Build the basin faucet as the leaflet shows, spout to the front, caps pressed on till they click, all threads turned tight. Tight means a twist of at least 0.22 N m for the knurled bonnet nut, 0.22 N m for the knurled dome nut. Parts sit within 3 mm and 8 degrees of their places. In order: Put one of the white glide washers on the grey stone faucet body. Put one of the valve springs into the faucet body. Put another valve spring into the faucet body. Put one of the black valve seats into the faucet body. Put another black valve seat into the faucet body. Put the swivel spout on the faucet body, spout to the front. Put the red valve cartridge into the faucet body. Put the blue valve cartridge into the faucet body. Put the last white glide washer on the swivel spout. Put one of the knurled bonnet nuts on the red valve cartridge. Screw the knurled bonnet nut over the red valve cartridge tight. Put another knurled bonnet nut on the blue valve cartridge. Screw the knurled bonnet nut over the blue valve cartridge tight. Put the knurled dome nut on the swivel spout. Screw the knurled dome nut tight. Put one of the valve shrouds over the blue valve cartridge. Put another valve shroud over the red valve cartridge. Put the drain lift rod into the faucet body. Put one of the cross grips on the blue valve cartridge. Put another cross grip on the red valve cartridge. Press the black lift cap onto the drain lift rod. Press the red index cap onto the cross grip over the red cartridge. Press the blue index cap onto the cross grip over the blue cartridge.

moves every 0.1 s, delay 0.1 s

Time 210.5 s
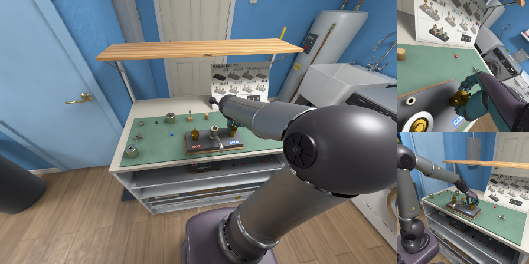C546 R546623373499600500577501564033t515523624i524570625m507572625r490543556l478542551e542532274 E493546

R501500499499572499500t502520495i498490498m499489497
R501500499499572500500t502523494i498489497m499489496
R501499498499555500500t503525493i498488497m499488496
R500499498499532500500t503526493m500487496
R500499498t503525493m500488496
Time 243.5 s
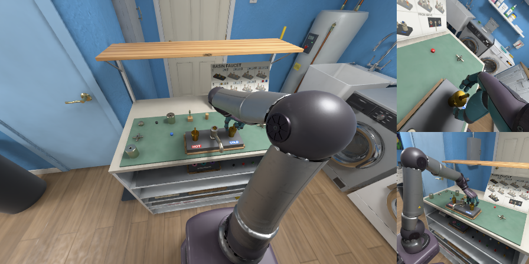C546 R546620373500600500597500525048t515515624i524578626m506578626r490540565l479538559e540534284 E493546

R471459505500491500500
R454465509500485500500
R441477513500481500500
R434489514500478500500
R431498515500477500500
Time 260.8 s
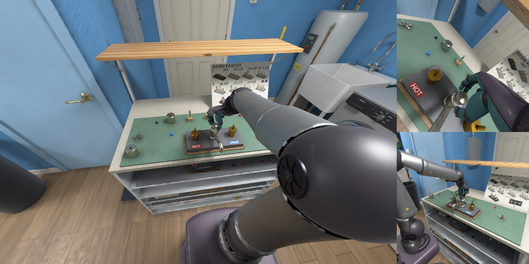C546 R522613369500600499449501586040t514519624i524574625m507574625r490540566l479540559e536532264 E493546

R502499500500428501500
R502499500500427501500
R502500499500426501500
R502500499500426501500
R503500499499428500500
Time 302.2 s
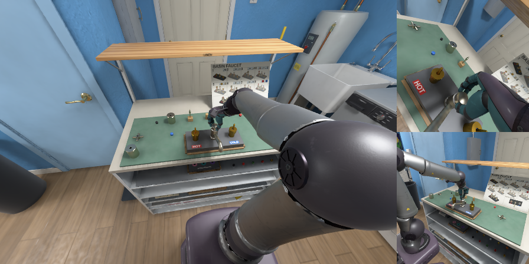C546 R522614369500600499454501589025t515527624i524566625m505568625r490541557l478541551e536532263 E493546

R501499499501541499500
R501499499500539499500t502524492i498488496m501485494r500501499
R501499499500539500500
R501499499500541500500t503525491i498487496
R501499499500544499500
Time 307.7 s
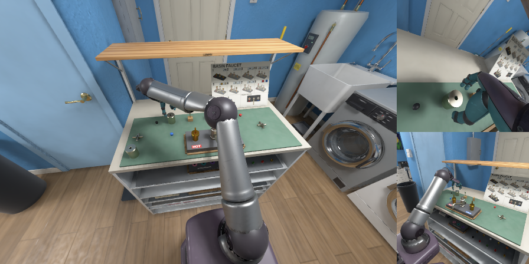C546 R459621408500600500546500589062t515508624i524586626m506586625r490540566l478539559e518563327 E493546

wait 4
R502498499
hold
hold
hold
R501506501
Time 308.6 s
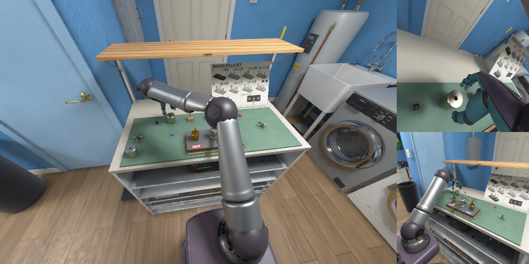C546 R459621408500600500546500589062t515508624i524586626m506586625r490540566l478539559e519563327 E493546

R500512503
R500519503
R500521502
R501519500
R502514499
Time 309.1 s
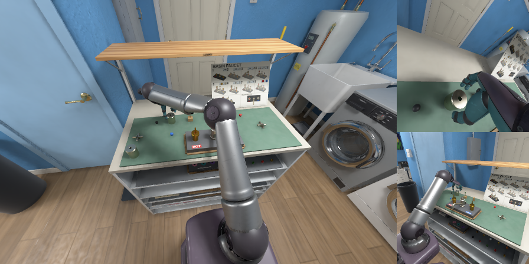C546 R459627409500600500546500589062t515508624i524586626m506586625r490540566l478539559e518565329 E493546

R502507499
hold
R501500499
hold
hold
Rt500512500i500490500m500488500
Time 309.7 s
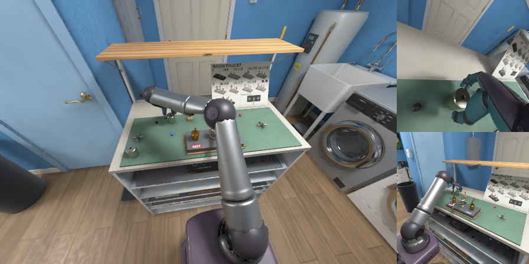C546 R459630409500600500546500589062t515508624i524586626m506586625r490540566l478539559e518565329 E493546

Rt500513500
Rt500511500i500489500m500489500
Rt500498500m500499500
Rt501507499i499495499m500495498l501500500
Rt502526494i499489497m499487496r500501498l501500498
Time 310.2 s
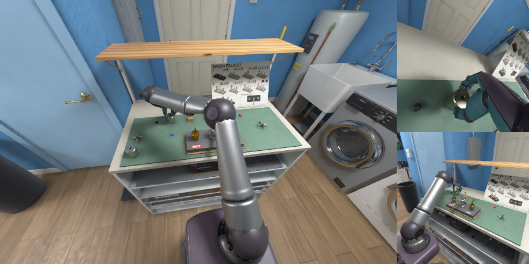C546 R459630409500600500546500589045t515515625i524575626m506576626r490540566l478539559e518565329 E493546

Rt504542486i498482495m499481493r500500497
Rt504541485i498481495m499481493r500500497l501500497
R501495499t504539486i498480495m500480493r500500497
R502489499t503535489i498481496m500481494r500500497l501501498
R505478498t502530491i498484496m500484495r500500497l500500498e505495498
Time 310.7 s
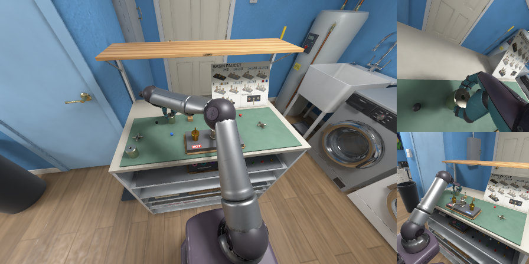C546 R459630409500600500546500589040t515519624i524574625m506574625r490540562l479539556e518565329 E493546

R512468495500499500500t501525493i498486497m500486496r500500497l500500498e511489493
R523460491500498500500t501519496i498490498m500489497l500500498e521480487
R535456485500497500500t500516497i499492499m501491498r500501497l500501498e531471479
R546457480500497500500t500514498i499493499m501492499l500501498e540466472
R553461477500497500500e544465466
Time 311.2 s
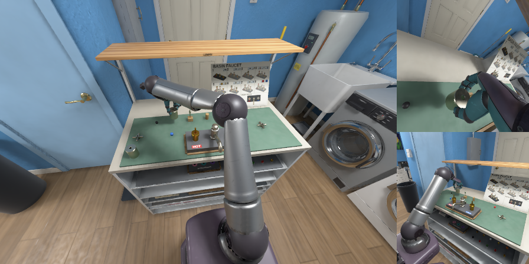C546 R466616406500600500544500590041t515518624i524574625m506574625r490540558l479540553e524559325 E493546

R557466475500496500500t501519496i499491498m500491497r500501499l500501499e545466460
R559470474500496500500t502521496m500490497e543468455
R561474473500496500500r499501499l500501499
R563478473499496500500t502523495i498490498m499489497r499501499
R564481473499496500500t502524494i498489498m499488496
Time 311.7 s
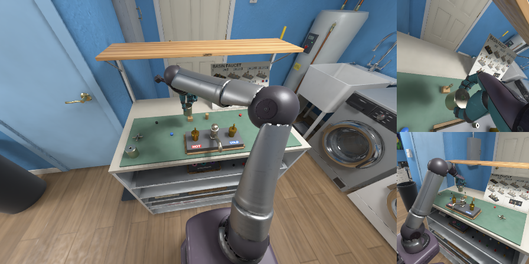C546 R490604396499600501539500592041t515518624i524574625m507574626r490542556l478542551e542545308 E493546

R564484473499496500500r500501499
R564486472500496500500e513479436
R565488472500496499500t502523495r500501500
R565491472500496499500
R565494472500496499500e464487435
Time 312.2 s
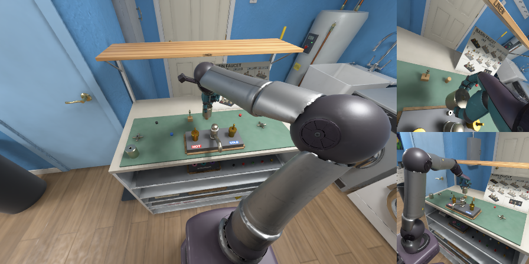C546 R516598385500600500534500594041t515518624i524574625m506574625r490543556l478542551e550535282 E493546

R565498472500496500500
R564502473500496500500
R558506476500496500500
R547511481
R532515486500498500500
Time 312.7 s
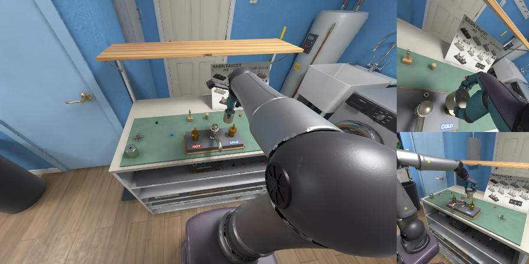C546 R541598375500600500528500596041t515518624i524574625m506574625r490543556l478542551e531532261 E493546

R518520492
R508522496t501522495m501489497
R502521498
R501516499
R500509499
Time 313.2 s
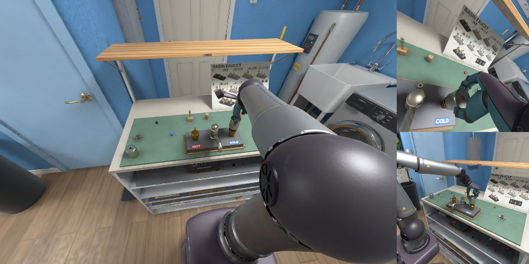C546 R547607372500600500527500596041t515518624i524574625m507574625r490543556l478542551e529532260 E493546

hold
hold
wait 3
R500501500
hold
hold
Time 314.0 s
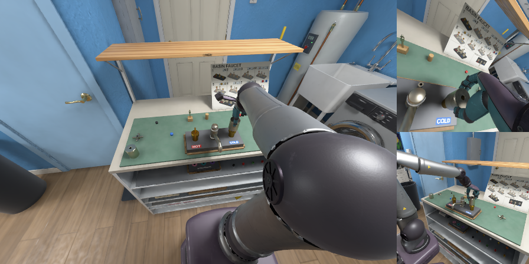C546 R547608372500600500527500596041t515518624i524574625m507574625r490543556l478542551e530532261 E493546

hold
R501499499
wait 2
R501501500
R501502500499500499500
R501504500
R501504500
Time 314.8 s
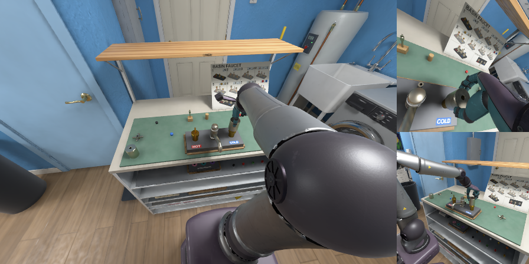C546 R547609372500600499527500596041t515518624i524574625m507574625r490543556l478542551e531532261 E493546

R501504500
R500504500
R500503499
hold
hold
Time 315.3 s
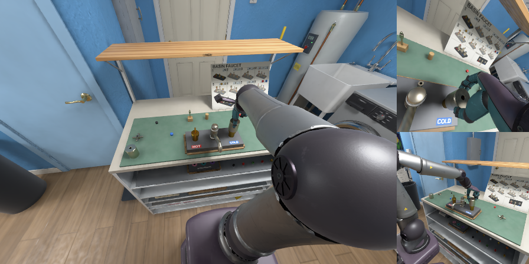C546 R547611373501600499527501596041t515518624i524574625m507574625r490543556l478542551e533532262 E493546

hold
R501505500
R501512500
R500519499
R500523499
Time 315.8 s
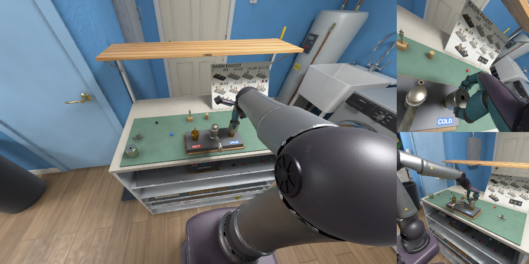C546 R547613373501600499527501596041t515518624i524574625m507574625r490543556l478542551e534532262 E493546

R500522499
R501520500
R501515499
R500510499
R500505499
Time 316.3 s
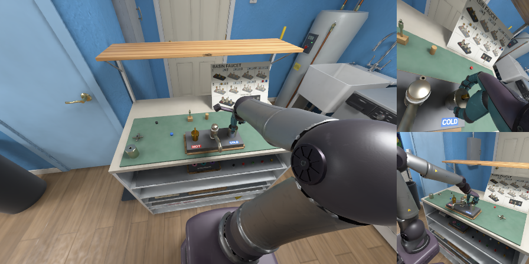C546 R547622373501600499527501596041t515518624i524574625m507574625r490543556l478542551e540532265 E493546

hold
hold
hold
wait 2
Re495500500
hold
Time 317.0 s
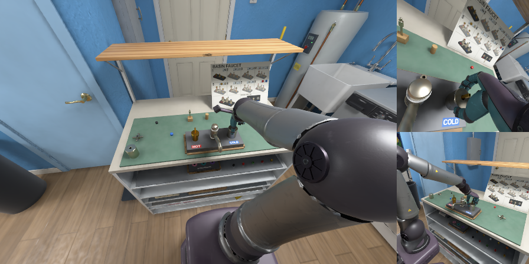C546 R547623372501600499527501596041t515518624i524574625m507574625r490543556l478542551e541532266 E493546

Re492500500
hold
hold
Re495499500
hold
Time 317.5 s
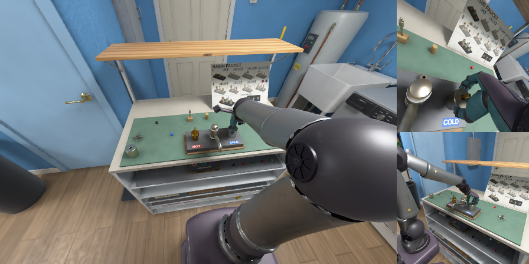C546 R547622372501600499527501596041t515518624i524574625m507574625r490543556l478542551e539532266 E493546

Rt502522495i498490498
Re495500500
hold
hold
hold
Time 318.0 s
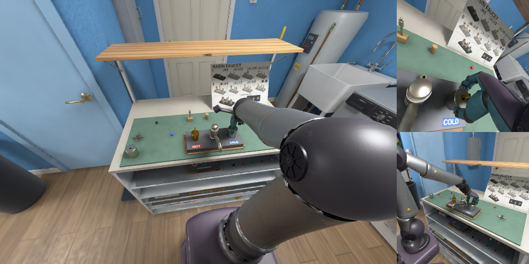C546 R547623372501600499527501596041t515518624i524574625m507574625r490543556l478542551e537532266 E493546

R501500499t501517497i499492499m500491498e496500500
Rt500506499i500497499m500497499
Rt500499500i500501500m500501500
Rt500497500i500503500m500503500
Rt500495500i500505500m500505500
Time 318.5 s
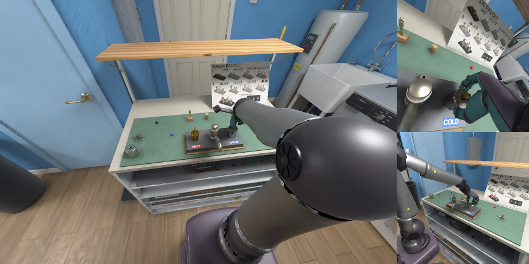C546 R547623372501600499527501596044t515516624i524575625m507576626r490543556l478542551e536532266 E493546

Rt500490500i499511500m500511500r500498504l500498504
Rt500493500i500508500m500508500r500499503l500499503
Rr500498507l501498506
Rt501500500l501499504
Rt500501500r500500504l500500503
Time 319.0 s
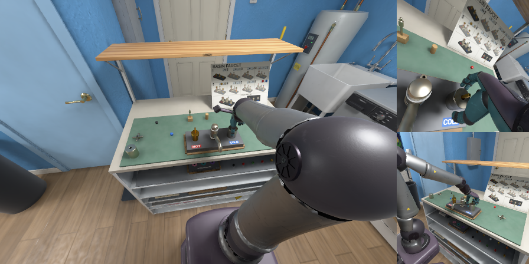C546 R547623372501600499527501596063t515508624i524585625m507585626r490541562l478539556e536532266 E493546

Rr500500502l500500502
Rr500500502
hold
Rl501500501
R500498500r500500501
R499492499500499500500
R497485499
R489475496500497500500
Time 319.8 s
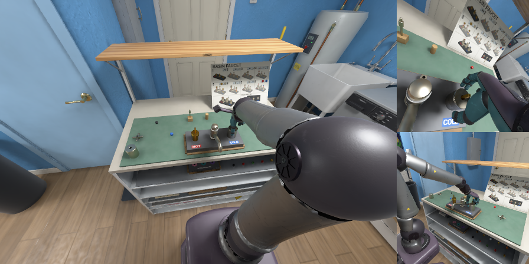C546 R547622372501600499527501596062t515508624i524585625m507585626r490540566l479539559e536532266 E493546

R478468494501495500500
R462466491501492500500
R449469488500490501500
R440476487500487501500
R435482486500486501500
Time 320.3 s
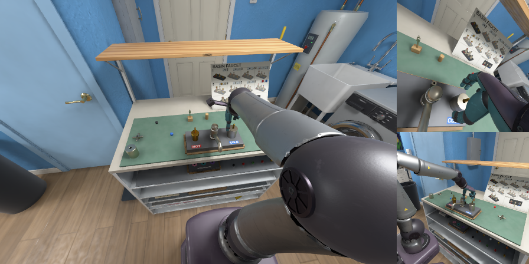C546 R536611370501600500519500598062t515508624i524585625m507586626r490541566l479539559e534532259 E493546

R433490485500486500500
R432495484500486500500
R432500484500486500500
R432502485500485501500
R431504485500485501500
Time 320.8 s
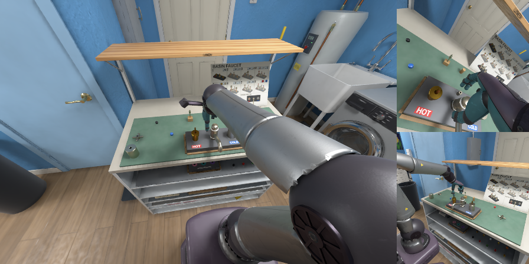C546 R509606365501600500499500600062t515508624i524585625m507586626r490541566l479539559e535532255 E493546

R431505485500485501500
R431507485500486501500
R432507485500486501500
R432508484500486501500
R432508484500485501500
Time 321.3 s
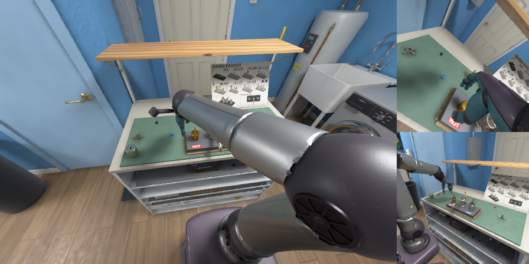C546 R480609359501600500479500598062t515508624i524585625m507586626r490541566l479539559e535532262 E493546

R432509484500485501500
R432510485500486501500
R433511485500486500500
R433511485500486500500
R434512485500486501500
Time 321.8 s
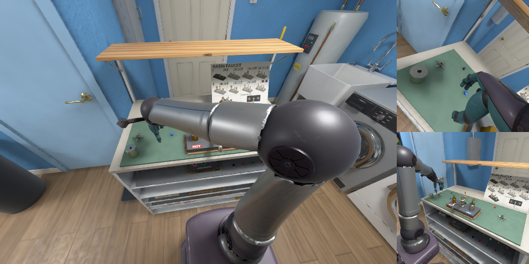C546 R452613353501600500459500591062t515508624i524585625m507586626r490541566l479539559e532533277 E493546

R435513485500486501500
R441514486501487501500
R449514487501489501500
R463514490501492501500
R476513493500495501500
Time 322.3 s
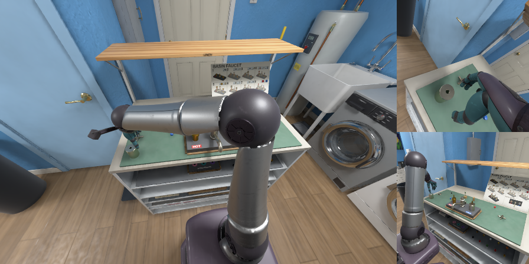C546 R426618347501600500443500582062t515508624i524585625m507586626r490541566l479539559e521538292 E493546

R488509496
hold
hold
hold
hold
R502505500
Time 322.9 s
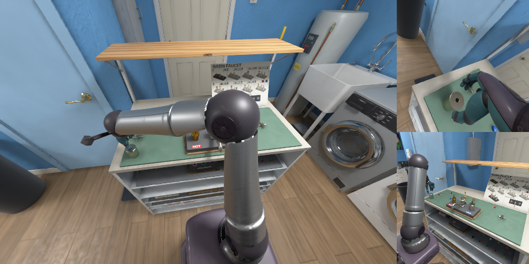C546 R419622346500600500439500579062t515508624i524585625m507586626r490541566l479539559e517540296 E493546

R503512501
R503518501
R502520500
R502518499
R501513499
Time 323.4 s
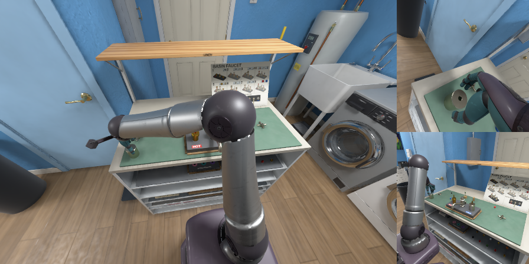C546 R420628346500600500439500579062t515508624i524585625m507586626r490541566l479539559e515541296 E493546

hold
R501503499
hold
hold
hold
Rt500506500i500494500m500494500
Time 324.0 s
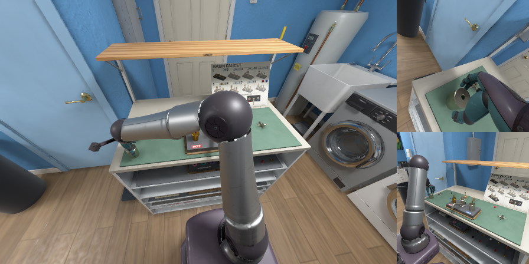C546 R420631346500600500439500579062t515508624i524585625m507586626r490541566l479539559e514541297 E493546

Rt500512500i500488500m500488500
Rt500512500i500488500m500488500
Rt500505500i499498500m499497499
Rt501519496i499493498m499492497r500500498l500500498
Rt503536489i498484496m499484494r500500497
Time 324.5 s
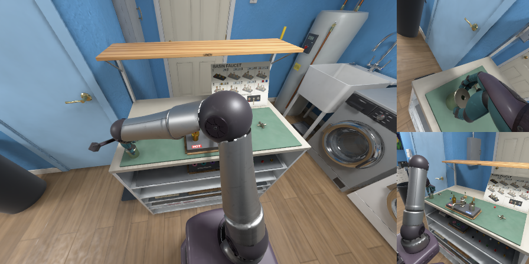C546 R420631346500600500439500579044t515517625i524576626m506577626r490541566l479539559e514541297 E493546

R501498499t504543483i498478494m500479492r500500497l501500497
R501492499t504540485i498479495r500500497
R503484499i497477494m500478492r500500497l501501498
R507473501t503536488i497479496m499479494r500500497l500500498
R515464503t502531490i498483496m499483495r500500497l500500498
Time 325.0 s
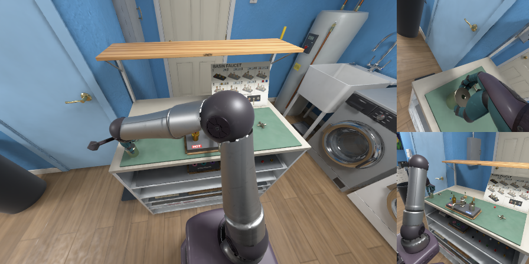C546 R420628346500600500439500579040t515520624i524575625m506576625r490540561l479540555e515541297 E493546

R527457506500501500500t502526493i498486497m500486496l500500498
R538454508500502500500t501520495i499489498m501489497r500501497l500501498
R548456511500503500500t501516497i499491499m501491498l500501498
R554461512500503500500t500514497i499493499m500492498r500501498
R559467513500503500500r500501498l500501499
